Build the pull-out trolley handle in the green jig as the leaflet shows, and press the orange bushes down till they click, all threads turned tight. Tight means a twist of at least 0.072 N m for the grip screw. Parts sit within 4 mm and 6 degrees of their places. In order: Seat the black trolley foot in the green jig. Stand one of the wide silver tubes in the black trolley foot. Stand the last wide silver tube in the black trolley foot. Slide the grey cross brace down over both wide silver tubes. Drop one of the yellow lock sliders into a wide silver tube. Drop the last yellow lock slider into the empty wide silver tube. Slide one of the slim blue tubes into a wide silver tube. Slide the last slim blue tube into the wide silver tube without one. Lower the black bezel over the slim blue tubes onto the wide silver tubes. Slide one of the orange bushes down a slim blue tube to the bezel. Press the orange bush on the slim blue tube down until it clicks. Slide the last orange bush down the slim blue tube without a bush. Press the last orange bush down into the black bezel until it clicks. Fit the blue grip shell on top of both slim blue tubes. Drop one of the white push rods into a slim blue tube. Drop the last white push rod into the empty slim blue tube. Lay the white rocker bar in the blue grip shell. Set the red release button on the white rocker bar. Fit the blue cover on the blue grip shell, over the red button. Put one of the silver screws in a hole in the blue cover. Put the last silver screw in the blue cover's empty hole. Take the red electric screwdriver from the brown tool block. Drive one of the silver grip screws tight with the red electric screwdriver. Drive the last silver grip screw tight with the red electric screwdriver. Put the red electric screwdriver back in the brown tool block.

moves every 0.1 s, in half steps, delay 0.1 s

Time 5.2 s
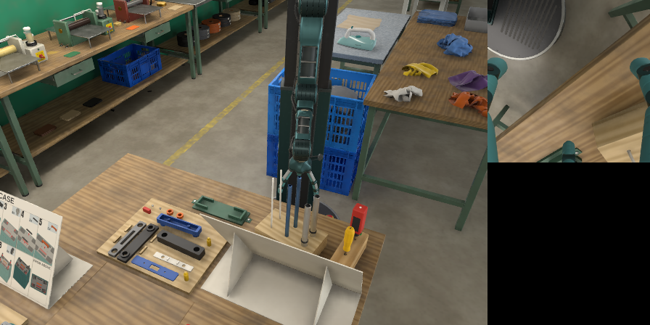C536 R550764579500600500485500401148t500416653i573542653m427542653e557680622

hold
R505496491496502501500t500506500i495497500m505497500
R514488476490502500500t500512500i490494500m510494500
R528474455483506501500t500511500i490494500m510494500
R541460436477512500500t500509500i491495500m509495500
R555450428476518499500t500506500i491495500m509495500
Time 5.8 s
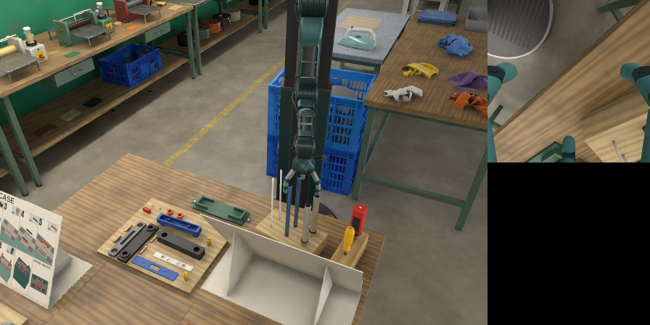C536 R554760572499600491482491402127t500428653i562536653m438536653e558680622

R563444429478524495500t500505500i491495500m509495500
R570440434482528491500t500505500i491495500m509495500
R575440440487532490500t500507500i491495500m509495500
R578440450493534488500t500508500i490494500m510494500
R581440460497534484500t500508500i490494500m510494500
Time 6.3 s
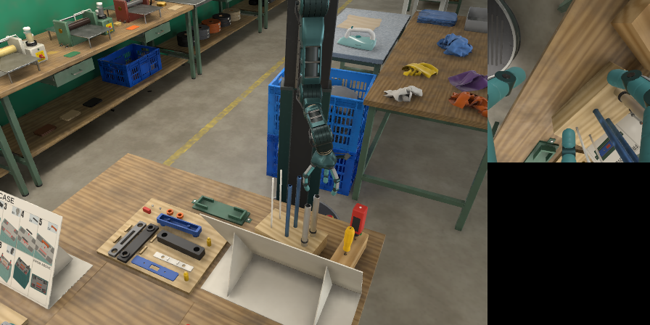C536 R572745555499597476458478412100t500438653i549528653m451528653e561679620

R580440472505534483500t500508500i490494500m510494500
R582438480509534485500t500508500i496498500m504498500
R581440492516534487500t500508500i496498500m504498500
R582440500518532491500t500510500
R582438509521532494500t500504499i491495498m509495498
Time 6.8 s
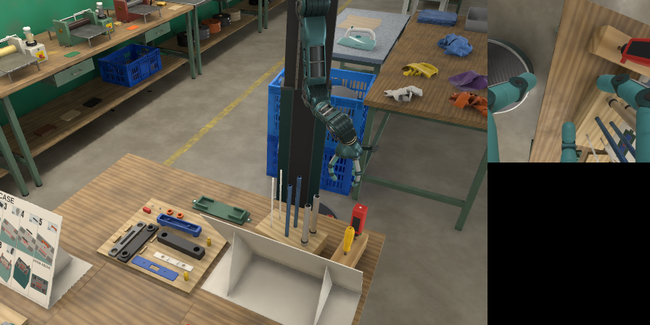C536 R593730550504598482431490428076t500451653i539522653m461522653e565677613

R582436516522530498500t500516496i478487493m522487493
R579440516522530502500t500504499i497498499m503498499
R581444512519532505500t500499501i508505502m492505502
R584450502511536504500
R587452494504538502500
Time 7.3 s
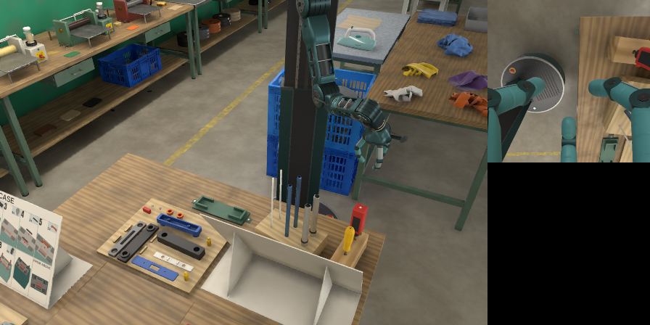C536 R614714553500600499414500449062t500459652i533519652m467519652e574673605

R591454489502538499500
R594456489502538499500
R598458491500538500500
R602458493499538498500
R593462497499532498500
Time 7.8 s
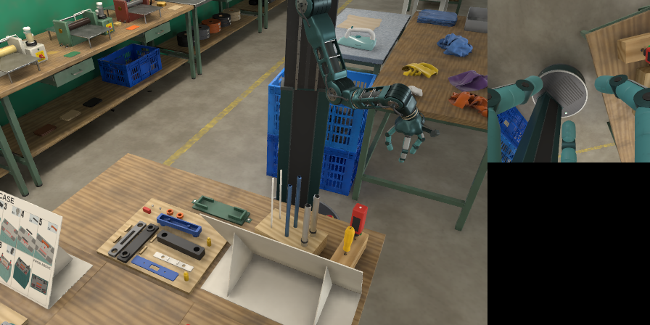C536 R639703551499600501402499481069t500457653i537521653m463521653e586667600

R578466499499526498500
R558476499499520498500
R540484499499512498500
R524490501499506498500
R516492500499504498500
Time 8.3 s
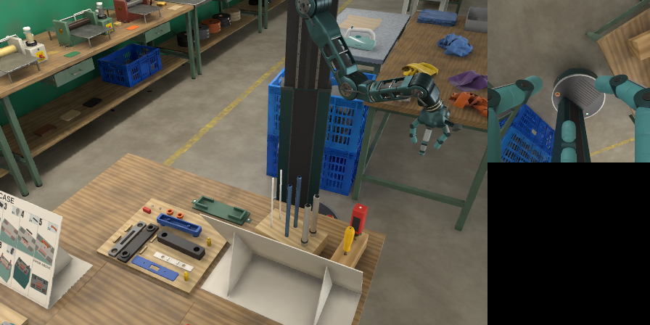C536 R655696550500600500400500500069t500457653i537521653m463521653e597661597

hold
hold
R500500500500500500500
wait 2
B500500498
B500500493
B500500486
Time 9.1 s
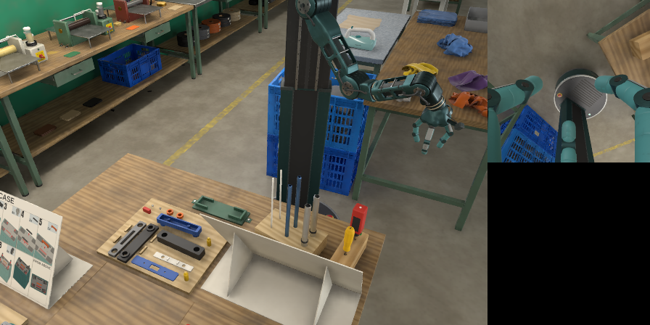C536 R656695550500600500400500502069t500457653i537521653m463521653e598660597

B500500479
B500500472
R499500498 B500500465
B500500458
R499500499 B500500452
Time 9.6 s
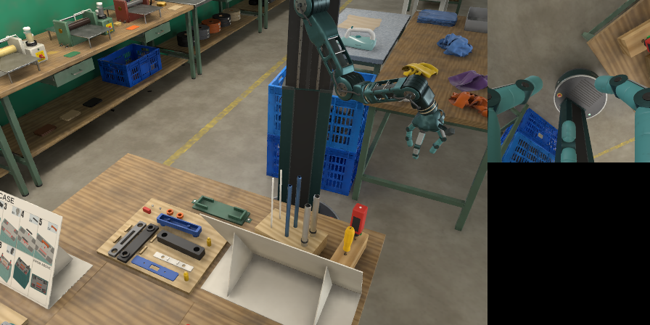C536 R646695542500600500401500511069t500457653i537521653m463521653e593660595

R497500500 B501500446
B501500441
B500500436
R498500499 B500500431
B500500427
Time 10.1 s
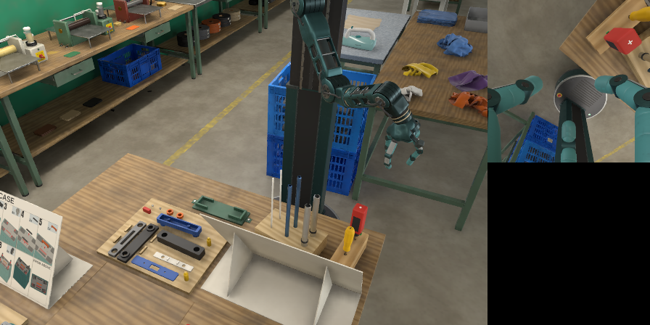C536 R619696527500600500405500532069t500457653i537521653m463521653e579660590

B501500422
B500500419
B501500417
B500500414
B501500412
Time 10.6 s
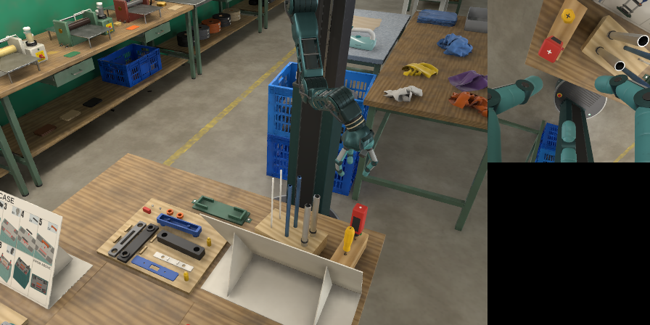C536 R579696516500600500418500557069t500457653i537521653m463521653e559660588

R498498501 B500500411
B501500411
B500500410
B500500411
B500500412
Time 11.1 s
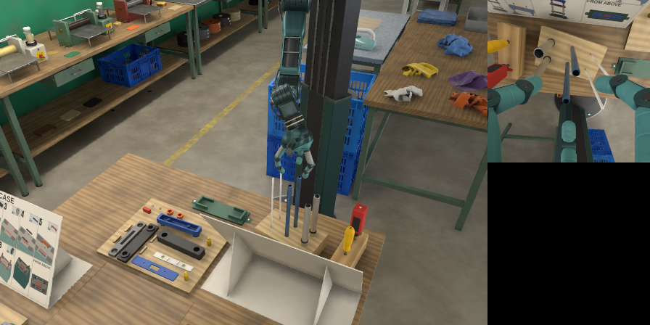C536 R532695519500600500440500580069t500457653i537521653m463521653e536660593

B501500414
B501500417
B501500420
B500500423
R502500499 B500500426
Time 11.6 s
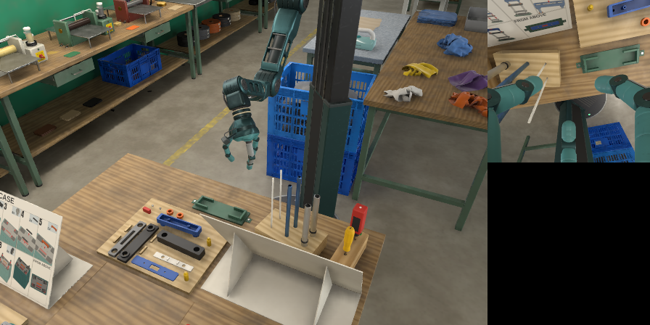C536 R491695534500600500467500594069t500457653i537521653m463521653e516660604

B500500431
B501500436
B500500441
B500500447
B500500453
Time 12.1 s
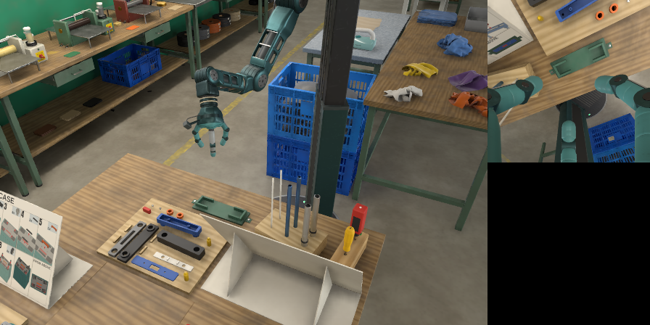C536 R463695554500600500490500599069t500457653i537521653m463521653e504660617

R502500499 B501500460
B500500466
R502500499 B500500472
B500500479
B500500487
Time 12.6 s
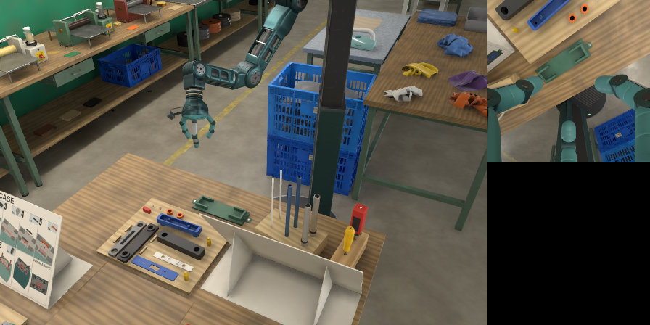C536 R451695568500600500502500600069t500457653i537521653m463521653e499660625

R502500499 B500500495
B504500503
B513500512
B525501524
R494502499 B536501535
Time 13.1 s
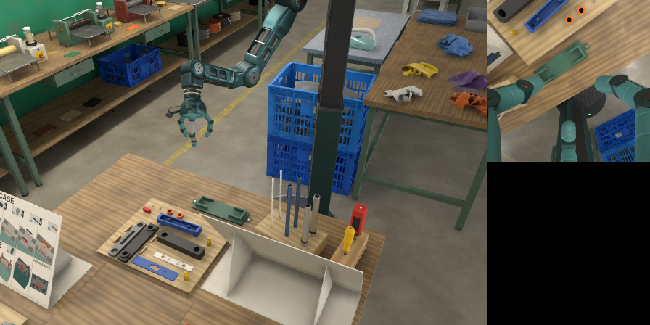C536 R449695567500600500502500600069t500457653i537521653m463521653e496660626

R492504499 B545502543
B553502550
B561503558
R501502497 B566504562
B569504566
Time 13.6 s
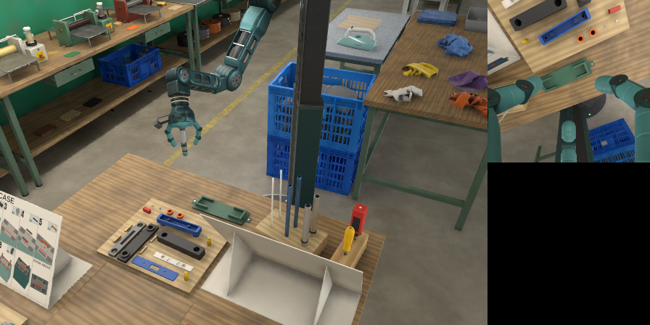C536 R440695551500600500484500599069t500457653i537521653m463521653e479660619

B570504566
B570504566
R499500498 B567504564
B563504560
B557503554
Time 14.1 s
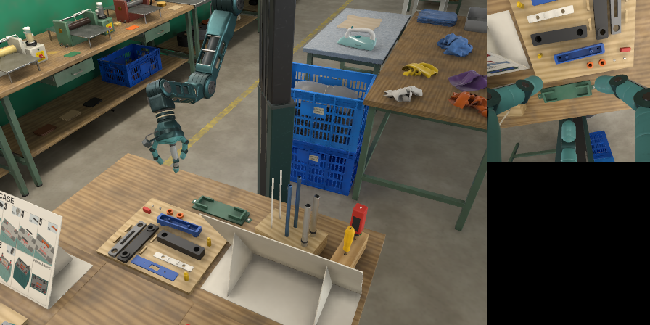C536 R433696528500600500462500592069t500457653i537521653m463521653e456660602

B549503546
B540502537
B530501527
R503498504 B518501515
R501498504
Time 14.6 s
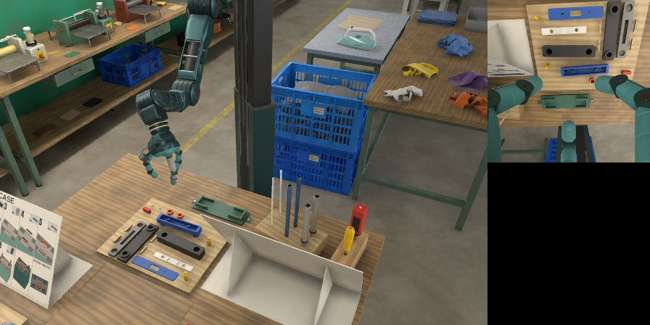C536 R432696512501600500449500586069t500457653i537521653m463521653e442660588

hold
hold
hold
hold
hold
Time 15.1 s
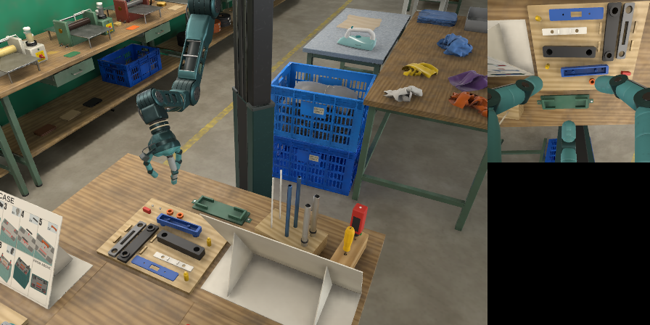C536 R432695513500600500449500586069t500457653i537521653m463521653e441660587

R498500500
hold
hold
hold
hold
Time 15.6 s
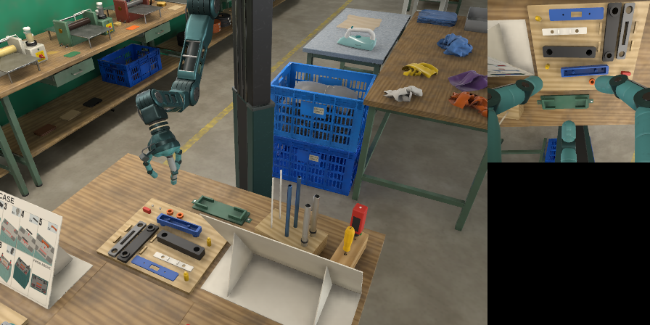C536 R432695513500600500449500586069t500457653i537521653m463521653e441660587

R498504498
R498514500e500514500
R500526500e500528500
R502540502e500540500
R500548500e500544502
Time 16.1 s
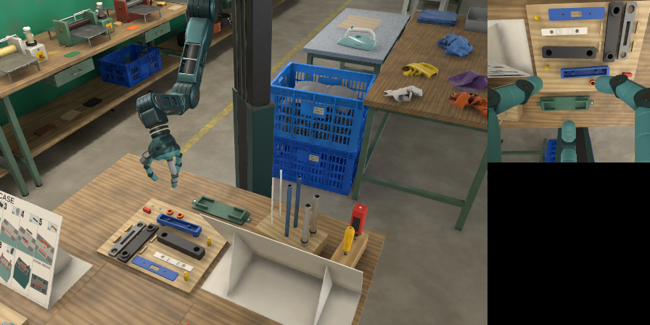C536 R432699513500600500449500586069t500457653i537521653m463521653e441663587

R500554500e500546502
R500548500e500544502
R500544500e500542500
R500542500e500542500
R500542502e500544500
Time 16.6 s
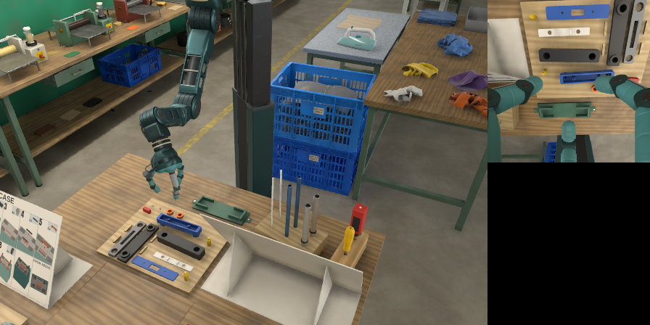C536 R432712512500600500449500586069t500457653i537521653m463521653e441674588

R500542500e500544500
R500542500e500544500
R500540500e500542500
R500540500e500542500
R500544500e500542500
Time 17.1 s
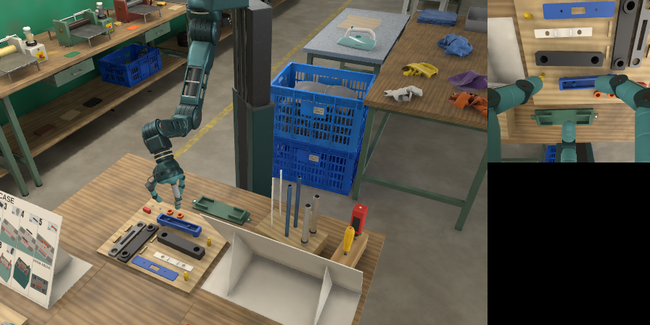C536 R432723512500600500449500586069t500457653i537521653m463521653e441685588

R500542500e500542500
R500538500e500542500
R500530500e500540496
R500518500e500528496
hold
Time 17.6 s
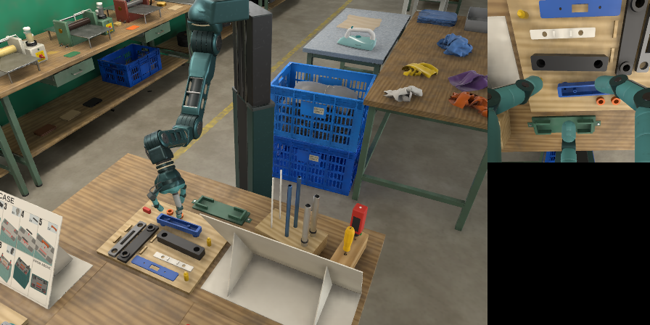C536 R432733512500600500449500586069t500457653i537521653m463521653e441696587

hold
hold
hold
R498518500
R498540500
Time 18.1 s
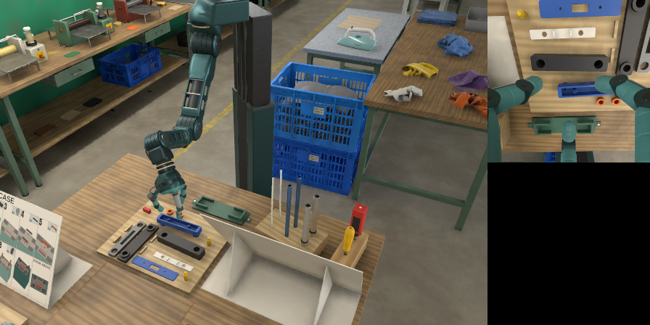C536 R432733512500600500449500586069t500457653i537521653m463522653e441697587

R496568502
R496586500
R496596500500502500500
R496594500
R496578502
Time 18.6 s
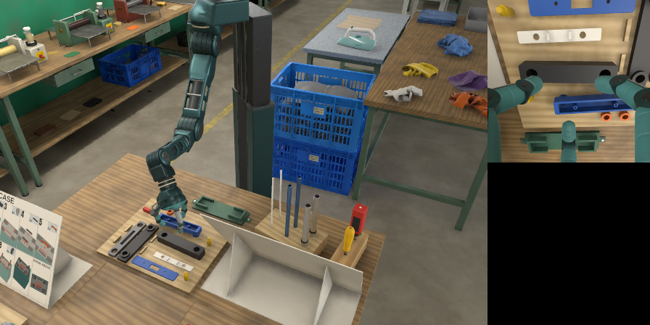C536 R431753512501600501449500586069t500457653i537521653m463522653e442700590

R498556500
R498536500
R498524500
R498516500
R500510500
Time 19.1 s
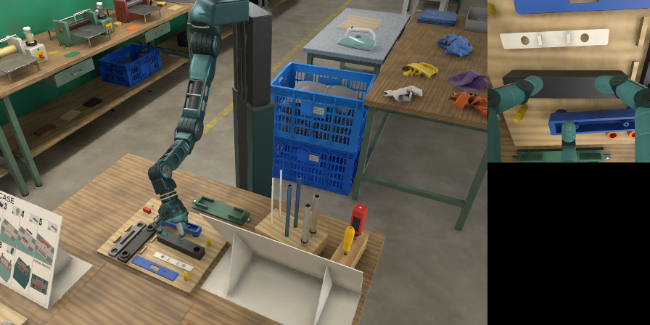C536 R431765513500600500449500586069t500457653i537521653m463522653e442700590

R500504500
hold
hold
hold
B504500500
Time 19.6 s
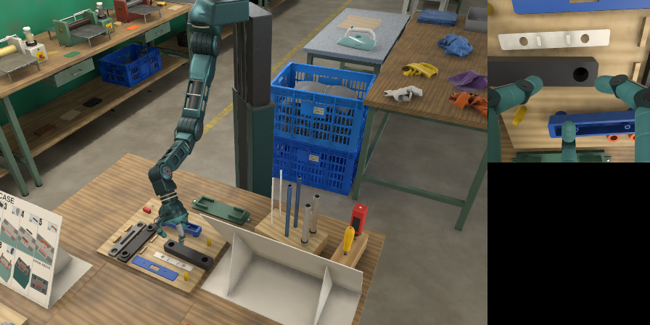C536 R431765513500600500449500586069t500457653i537521653m463522653e442700590

B517500500
B533500497
B544499489
B547498486
B541498487
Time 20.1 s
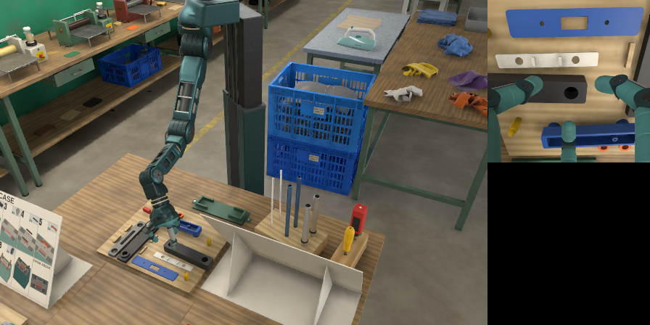C536 R421765506500600500448500585069t500457653i537521653m463522653e433700585

B526498490
hold
hold
R508496503
hold
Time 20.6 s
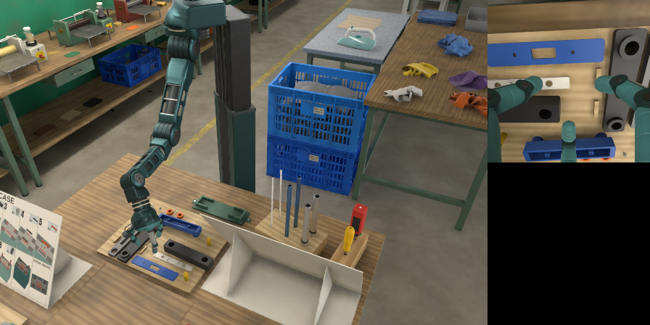C536 R409765504500600500450500587069t500457653i537521653m463522653e420700581

hold
hold
hold
hold
hold
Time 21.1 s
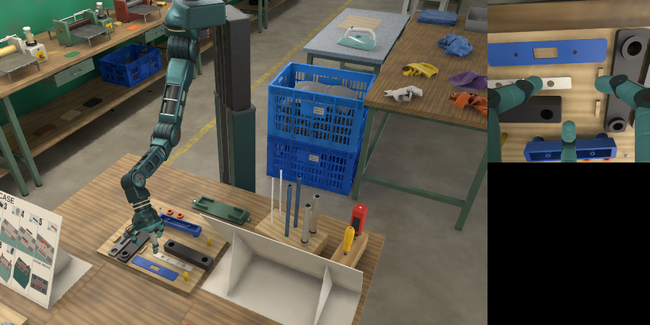C536 R410766503500600500450500586069t500457653i537521653m463522653e421700581

hold
R514500496 B500500500
R535500494
R563500490
R583498488
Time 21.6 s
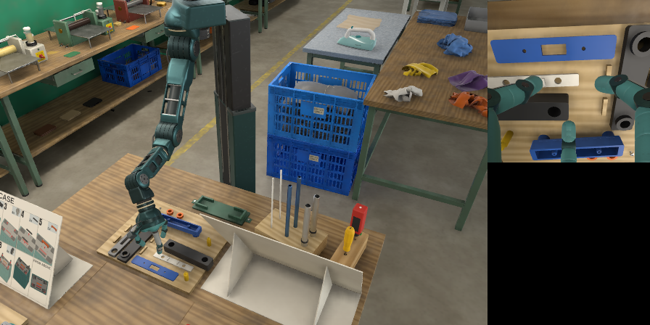C536 R414766502500600500449500586069t500457653i537522653m463522653e422700581

R593498488
R592500491
R574500495
R554500499
R534500500
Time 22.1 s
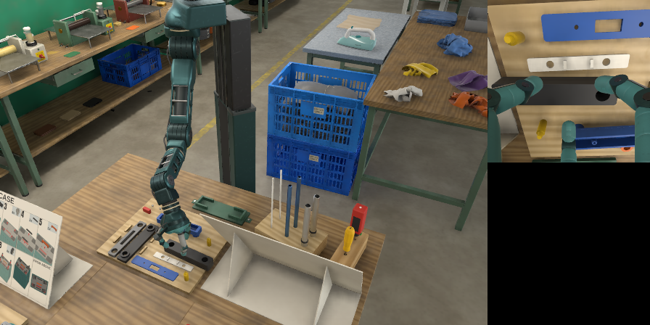C536 R436765500500600500449500586069t500457653i537522653m463522653e432702581

R522500501
R514498500
R508500501
R504500500
R502500500
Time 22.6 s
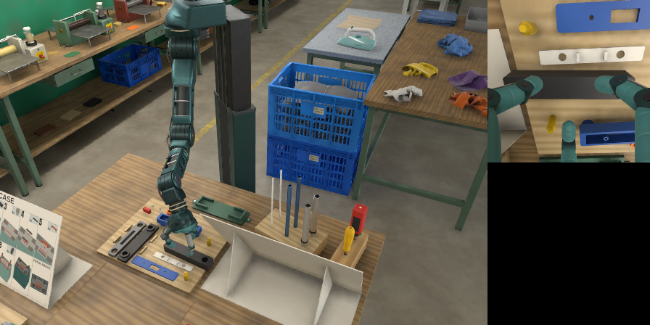C536 R441765500500600500450500586069t500457653i537522653m463522653e435702581

hold
hold
R498510500
R498522498
R498536498
R498544498
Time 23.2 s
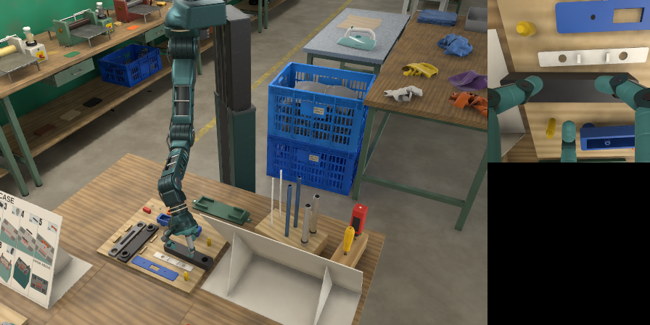C536 R440768500500600500449500586069t500457653i537522653m463522653e435702581

R498546502
R498540500
R500528500
R500520500
R500514500
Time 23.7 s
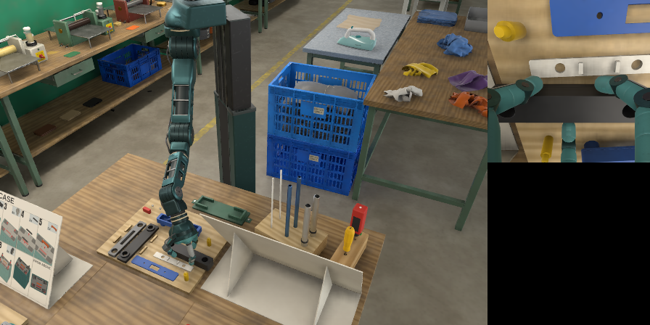C536 R440778500500600500450500586069t500457653i537522653m463522653e434699578

R500510500
hold
R500502500
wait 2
Rt500503500i498499500m503498500
Rt500509500i493496500m507496500
Rt500512500i490494500m511494500
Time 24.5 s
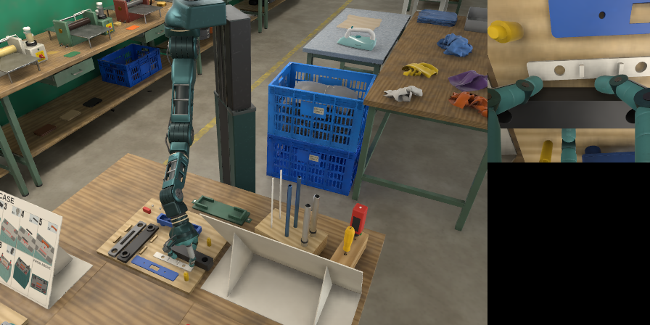C536 R440780500500600500450500586068t500458653i537521652m463521653e434698577

R500502502500500500500t500511500i489494500m510494500
Rt500506500i496497500m500500499
R500502502t500500499i495497500m500500499
Rt500504498i496498498m508495497
Rt500507498i492496497m514492496
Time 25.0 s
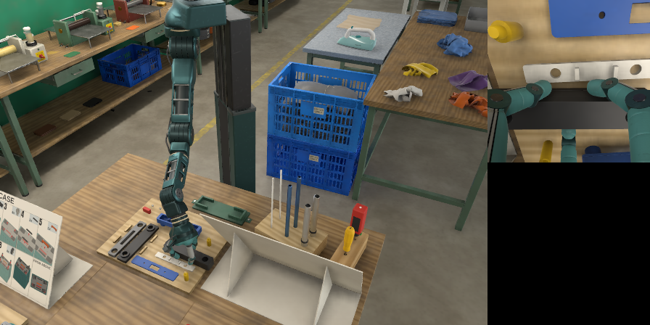C536 R440780500500600500450500586052t500468653i529516653m467519653e435699577

Rt500508498m514492496
Ri492496497m512493497
Ri493497498
Ri493497498
Rt500505499i493498498
R500496500i493498498
R500480500i493498498
R498462502i493499498
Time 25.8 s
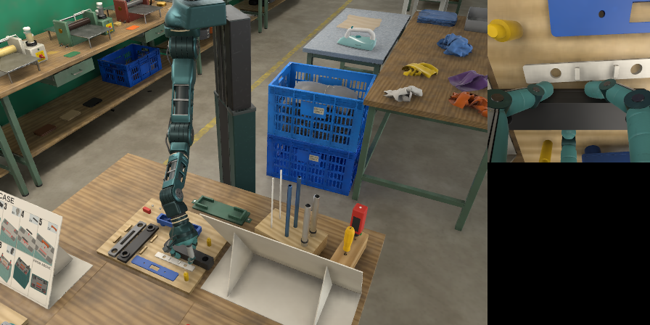C536 R440780500500600500450500586048t500470652i526515652m468519653e434699577

R488440520500496500500i494499498
R473430544500494500500i493499498
R456442570500492500500i493500498
R446464587500492500500i494500498
R441482594502494500500i494500498
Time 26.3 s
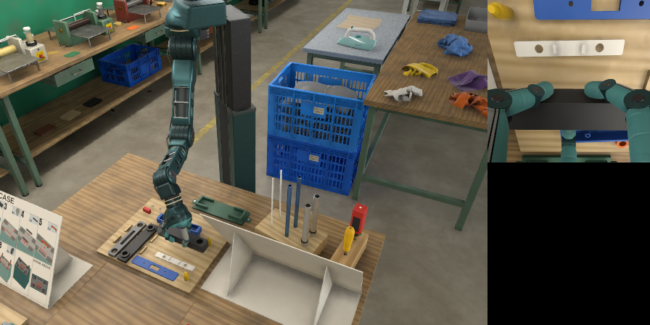C536 R434766510500600499446501584048t500471652i526515652m468519653e433707589

R439490596502496500500i494501499
R439498596i494501499
R441502592502498500500i494501499
R447504575502500500500i493501499
R457504558502502500500i493501499
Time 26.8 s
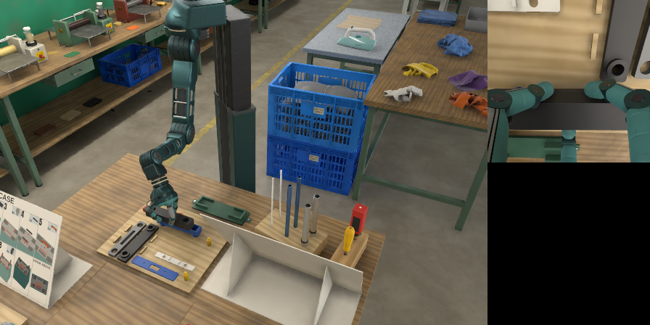C536 R419764534500600499443501582048t500471652i526515652m468519653e430716610

R468504538502504500500i493501498m513492496
R479502523i494501498
R487500512500502502500i494501498
R493502507i494501499
R495502505i494501499
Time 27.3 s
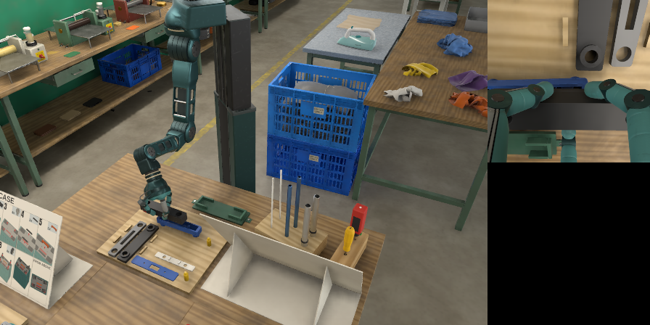C536 R412765542500600499445501584048t500471652i526515651m468519653e430718616

Ri494501499
R500498500502500500500i493501499
Ri493501499
Ri494501498
Ri494501498
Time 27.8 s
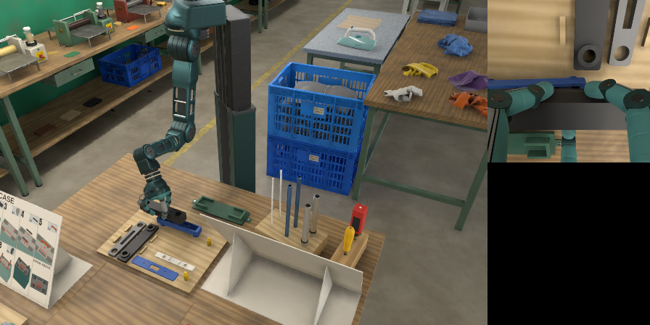C536 R412765542500600500445500584048t500471652i526515652m468519653e429718616

Ri494501498 B493500500
Ri494501499 B481500500
Ri494501499 B467500500
Ri494501499 B454500500
Ri494501499 B444500500
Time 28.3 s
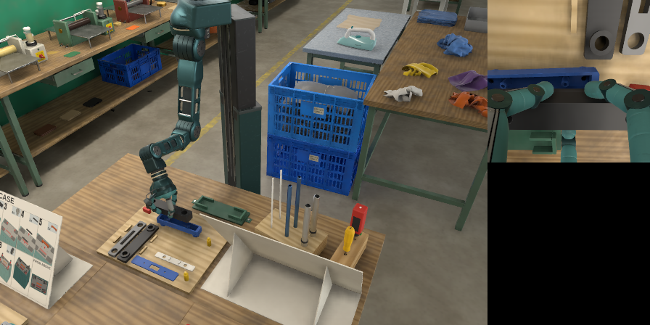C536 R420765545500600500445500584048t500471652i526515652m468519653e436718619

Ri494501499 B438500500
Ri494501498m513492496 B435500500
Ri494501498m513492496 B435500500
Ri494501498m513492496 B438500500
Ri494501499m513492496 B445500500
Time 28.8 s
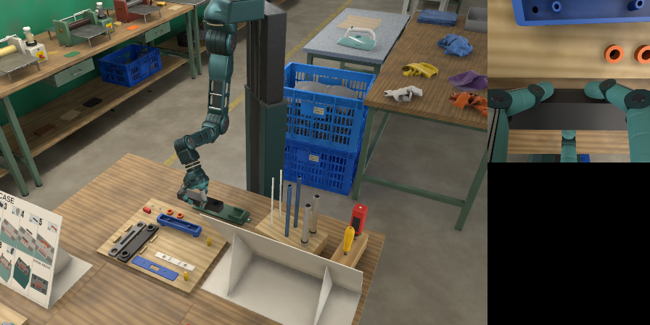C536 R450765558500600500445500584048t500471652i526515651m468519653e465718631

Ri494501499m513492496 B454500500
Ri494501499m513492496 B466500500
Ri494501499m513492496 B480500500
Ri494501499m513492496
Ri494501499m513492496
